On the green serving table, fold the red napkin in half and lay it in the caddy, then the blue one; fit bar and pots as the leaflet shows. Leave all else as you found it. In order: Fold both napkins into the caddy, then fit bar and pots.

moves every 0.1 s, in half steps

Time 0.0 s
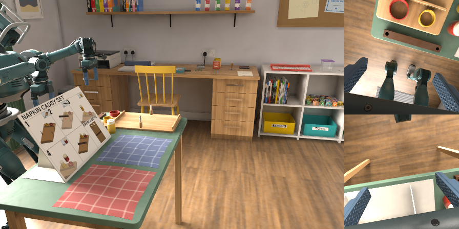C520 R347612575500600500516500599110e306566513 L385597650500600500483500401110e356553718

hold
R500494500 L500494500
R500480500e500482500 L500480500e500482500
R500464500e500464500 L500464500e500464500
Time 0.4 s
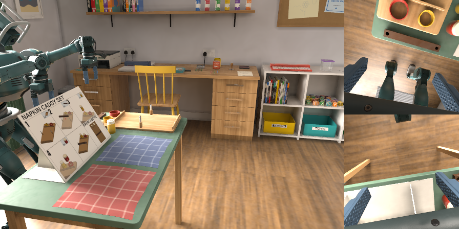C520 R347609575500600500516500599110e306565513 L385594650500600500483500401110e356551718

R500454500e500454500 L500454500e500454500
R500454500e500456500 L500454500e500456500
R500460500e500458500 L500460500e500458500
R500474500e500468500 L500474500e500468502
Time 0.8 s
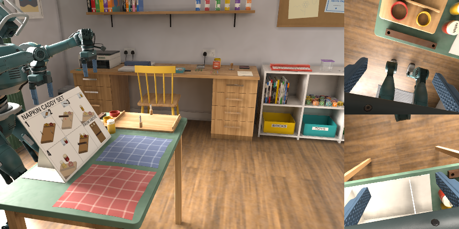C520 R347599575500600500516500599110e306555513 L385585650500600500483500401110e356541718

hold
hold
hold
L500498500
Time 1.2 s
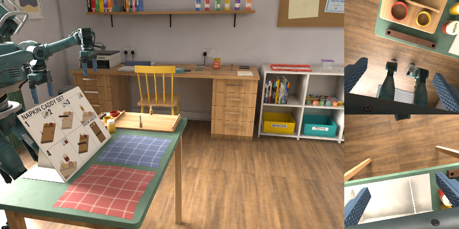C520 R347599575500600500516500599110e306553513 L385584650500600500483500401110e356540718

hold
B500501501
B499504504
B498508510
B496513516
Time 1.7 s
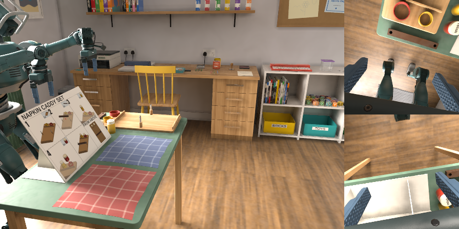C520 R348599577500600500515500599110e308553515 L384584653500600500485500401110e355540721

B495518521
B493522526
B492526531
B491529535
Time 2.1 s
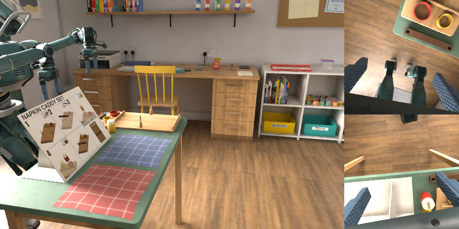C520 R351599594500600500507500600110e316553528 L382584672500600500492500400110e347540737

B491531538
B490533541
B489535543
B489536544
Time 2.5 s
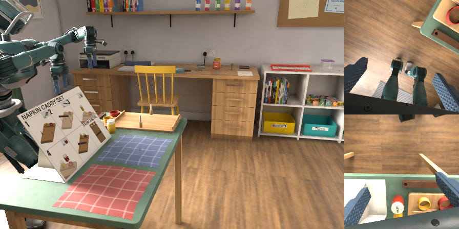C520 R353599620499600500495500600110e327553550 L374584701500600500505500400110e331540762

B489537544
R500500500 B489536543
B489535542
B489533541
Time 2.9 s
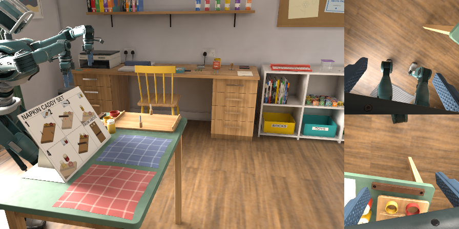C520 R353599645499600500483500599110e335553576 L364584728500600500516500401110e312540786

B490531538
B492528534
B493524529
B494521525
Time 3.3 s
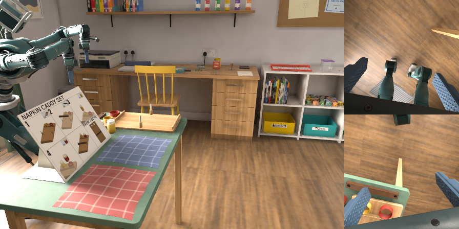C520 R349599670500600500471500596110e339553596 L350584754500600500528500404110e294540803

B495517520
B497512515
B498507509
hold
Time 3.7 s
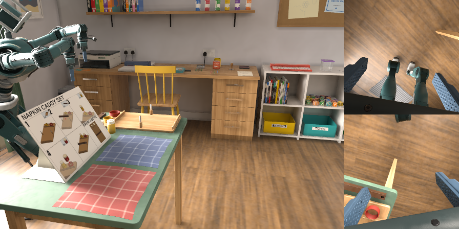C520 R346599680500600500467500594110e341553606 L343584764500600500533500405110e285540810

B502501499
B505502497
B509505495
B512507492
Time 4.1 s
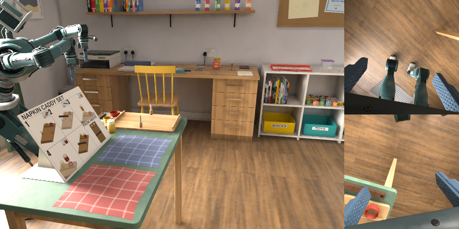C520 R348599681500600500468500595110e341553607 L345584765500600500532500405110e287540811

B516509490
B519510488
B523512486
B526513484
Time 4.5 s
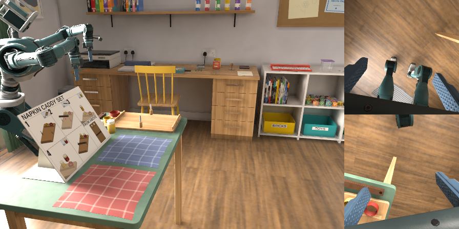C520 R352599683500600500470500596110e344553610 L352584767500600500529500404110e298540816

B529515483
B532516481
B535518478
B538519476
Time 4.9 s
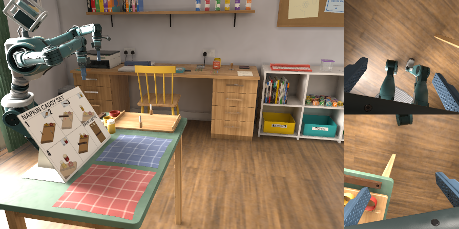C520 R363599688500600500477500597110e350553615 L369584772500600500523500403110e316540824

B541521475
B545522474
B547523472
B549524470
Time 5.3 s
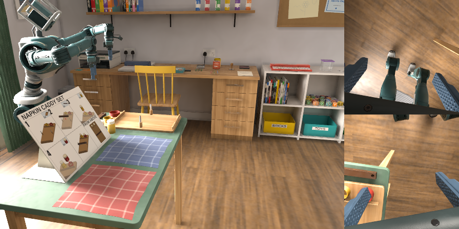C520 R378599694500600500485500599110e358553622 L390584777500600500515500401110e341540833

B551525468
B554527467
B556528466
B558528465
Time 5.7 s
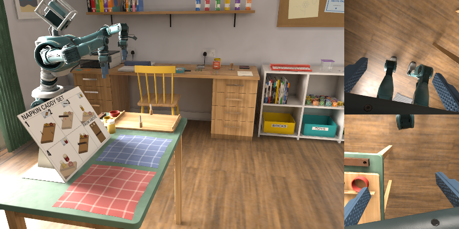C520 R393599698500600500493500600110e369553629 L412584780500600500506500400110e373540841

B560529464
B561530463
B563531462
B564531461
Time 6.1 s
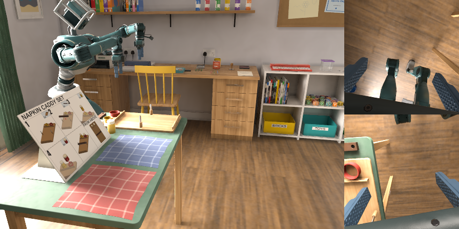C520 R416599703500600500506500600110e382553637 L446584781500600500494500400110e410540846

B565531460
B566532460
B567532460
B568533459
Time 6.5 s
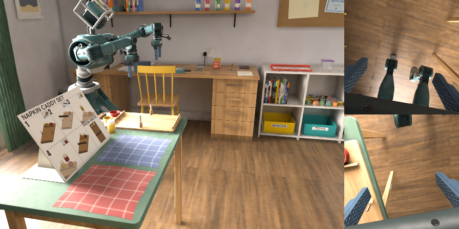C520 R439599704500600500518500598110e397553642 L478584778500600500481500402110e450540847

B568533459
B568533459
B568532459
B568532459
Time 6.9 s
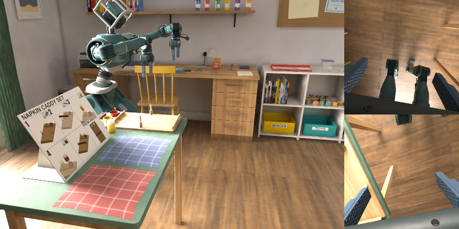C520 R462599702500600500530500595110e413553646 L510584771500600500469500405110e492540843

B568533459
B567533459
B566532459
B565531460
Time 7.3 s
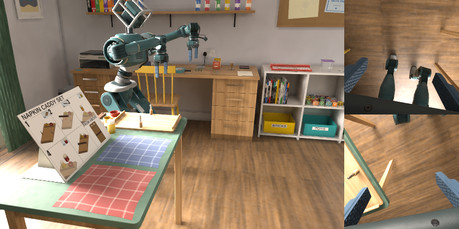C520 R485599698500600500542500591110e429553648 L541584760500600500458500409110e532540833

B564531461
B563531462
B561530463
B559529464
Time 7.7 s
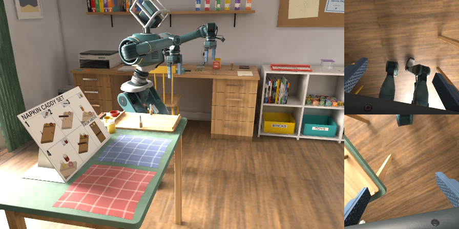C520 R506599691500600500552500585110e445553648 L569584746500600500447500415110e568540820

B558528465
B556527466
B554527468
B551526469
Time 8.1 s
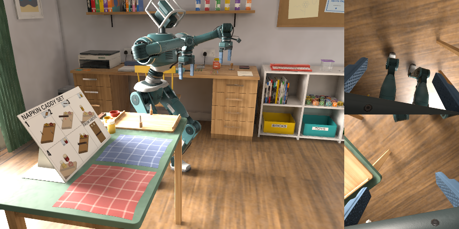C520 R524599682500600500561500579110e458553647 L592584731500600500439500421110e599540805

B549524470
B547523471
B544522473
B541521475
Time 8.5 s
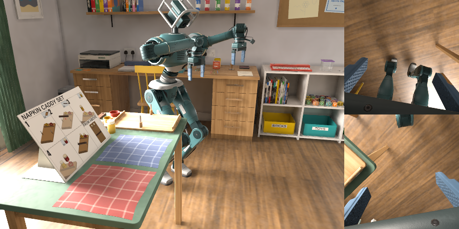C520 R538599674500600500568500574110e470553645 L610584716500600500432500427110e624540789

B538519477
B535518479
B532516480
B529515482
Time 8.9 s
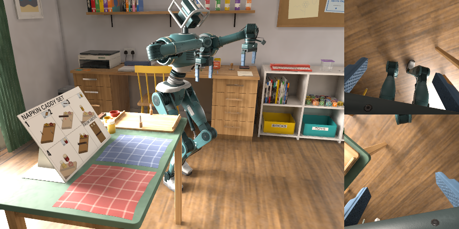C520 R548599667500600500572500569110e478553642 L623584704500600500427500431110e641540776

B526513484
B522511487
B519510488
B516508490
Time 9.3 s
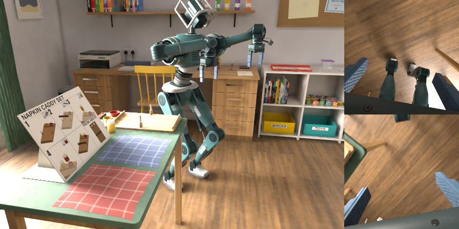C520 R554599662500600500575500566110e483553640 L631584696500600500424500435110e652540767

B512506492
B509505495
B505503497
B503502498
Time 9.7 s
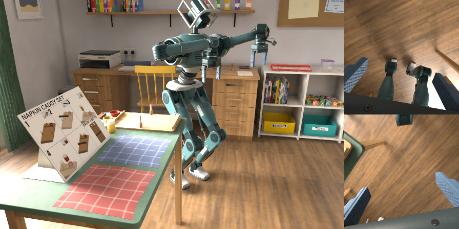C520 R557599660500600500577500564110e485553639 L634584693500600500423500436110e657540763

B510505491
B524511478
B536517468
B540519465
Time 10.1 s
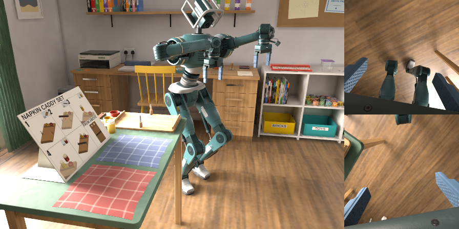C520 R559599656500600500579500561110e487553638 L637584686500600500420500439110e666540752

B534516470
B520509482
B507503493
B503501495
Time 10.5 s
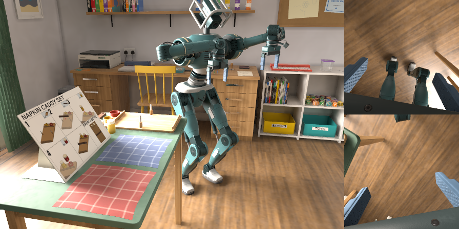C520 R564599649500600501584500555110e490553637 L644585672500600500416500446110e675540739

B507504490
B514507484
B521509478
B527511472
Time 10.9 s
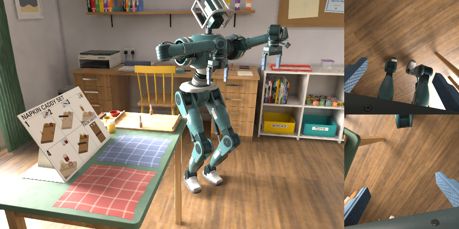C520 R564599646500600500586500552110e490553636 L645584667500600500414500449110e679540731

B532513467
B536515462
B540517457
B544518452
